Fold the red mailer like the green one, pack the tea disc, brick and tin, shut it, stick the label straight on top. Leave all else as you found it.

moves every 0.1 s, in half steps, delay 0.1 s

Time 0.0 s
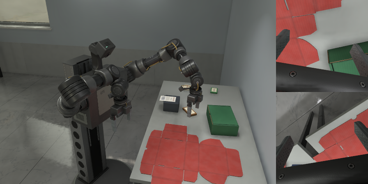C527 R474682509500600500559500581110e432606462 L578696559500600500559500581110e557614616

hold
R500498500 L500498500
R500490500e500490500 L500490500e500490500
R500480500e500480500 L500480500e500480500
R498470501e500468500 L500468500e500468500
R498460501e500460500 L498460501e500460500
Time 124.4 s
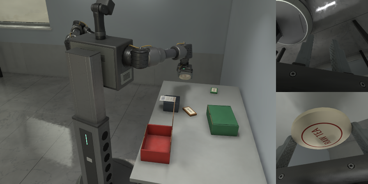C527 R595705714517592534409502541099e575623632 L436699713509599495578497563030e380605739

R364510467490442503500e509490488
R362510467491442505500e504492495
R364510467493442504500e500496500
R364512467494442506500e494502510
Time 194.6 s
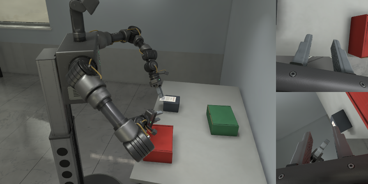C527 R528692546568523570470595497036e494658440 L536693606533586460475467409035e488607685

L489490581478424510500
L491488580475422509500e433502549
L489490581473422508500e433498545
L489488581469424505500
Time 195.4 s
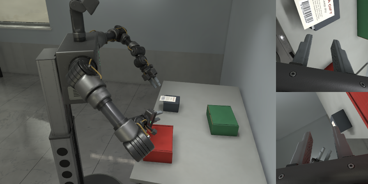C527 R528692547568523570470595497036e494658440 L532689638557579477562441449035e461609703

L493492551479454500500
L496498522491480500500
hold
L502500499
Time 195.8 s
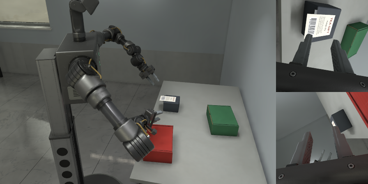C527 R528692547568523570470595497036e494658440 L530688648562577484574436482035e452610707

hold
L500510496497502490500
L497528490492502473500
L494544489490500460500e444576505
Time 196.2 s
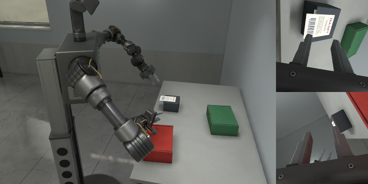C527 R528692546568523570470595497036e494658440 L531688648564575484573434481035e451610707

L492548493488498452500e448594496
L491548496489498449500
L490550494489500445500
L491552491488500443500
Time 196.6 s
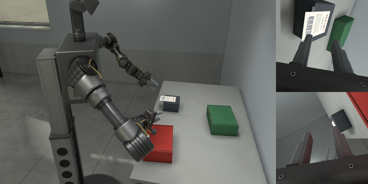C527 R528692547568523570470595497036e494658440 L529697646582554479552416488035e443626706

L494562489486498435500
L501568486485498433500
L522562481489498447500
L546546480494500467500
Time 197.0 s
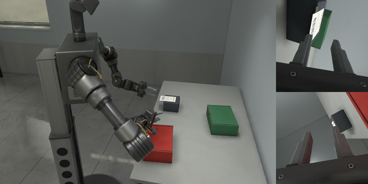C527 R528692546568524570470595497036e494658440 L529708644596516476515401497035e443651695

L564526479496500484500
L561512483499500494465
L538502491
hold
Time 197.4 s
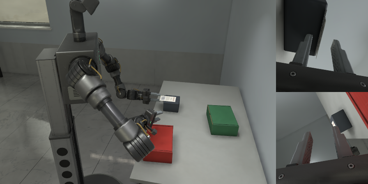C527 R528692546568523570470595497036e494658440 L540714640597500475499400500035e449665682

hold
L499498498
hold
hold
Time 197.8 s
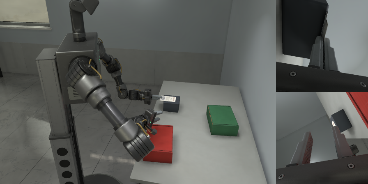C527 R528692547568523570470595497036e494658440 L541715640597500475500400500000e449665682

hold
R495508462500502530492 L483482502
R491516423498504560500 L467462506e488470532
R487520396497508579500 L461430507e484448550
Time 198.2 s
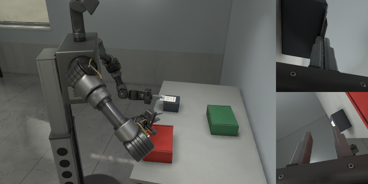C527 R527693545566527570465594497036e495656438 L540714640597500475500400500000e449664683

R482520394493510581500 L469410494500504500500
R481522392487514582500 L480420459504514503500
R482520391483518582500e507352451 L488446418508528502500
R484522386480522581500e496382463 L494476378511540503500
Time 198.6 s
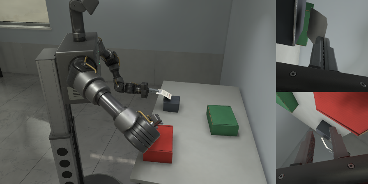C527 R524696526549559565424564499028e498628422 L534699638596501473501400499000e446654692

R483520384476526579500e495410478 L495494360512548505500
R482518382475528575500e494434485 L494502349509554509500
R481514390472530570500e501448493 L492506345508558511500
R487508425480520547500 L489506349505562513500
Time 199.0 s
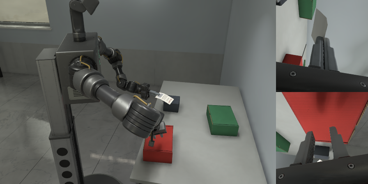C527 R521700504521584550402520508028e496610416 L533696613584507446503400492000e454650692

R494502467489510522500 L489506349504564516500e593476461
R499502494 L487508353504566516500e602476450
L486506351506568515500e610476434
L485506354507566512500e610478418
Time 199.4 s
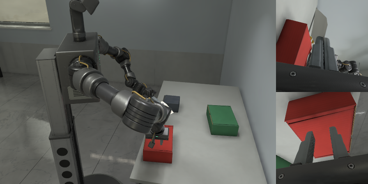C527 R519701495507591541401500516028e497606416 L530697584555515418507401487000e471647685

L486504355506564511500e610480400
R499500498 L487504357506560506500
L489502361504556500500
L488502363504552495500
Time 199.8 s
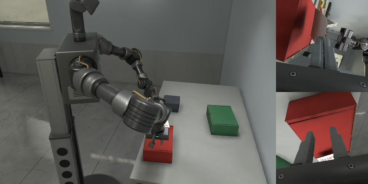C527 R519701495507591541401500516028e497606416 L527698556515520403506402481000e491643667

L488502372503548494500
L491500416504532495500
L495500462
hold
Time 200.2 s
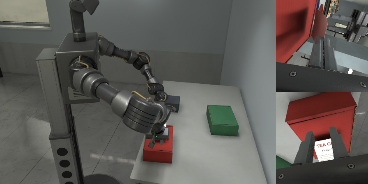C527 R519701495507591541401500516028e497606416 L525699533485522404497402478000e503643643

hold
hold
hold
hold
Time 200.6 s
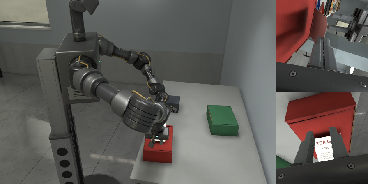C527 R519701495507591541401500516028e497606416 L525699533484523404496403477000e504642642

R501500497
hold
hold
hold
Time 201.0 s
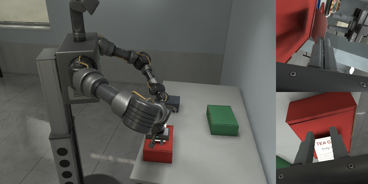C527 R519701494507591541401500516028e497606416 L525699532484523404496403477000e504642642

hold
R504508529 L500512500
R509518559 L500526500
R512524577 L500536504
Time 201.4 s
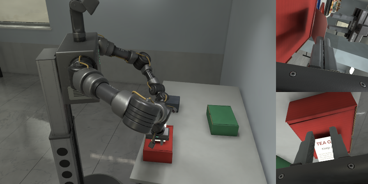C527 R520701496507591541401500516028e498606417 L525699532484523404496403477000e504643642

R513524579 L502536508
R512522577e556518570 L503534510
R509524572 L499530507
R507528546 L498520505
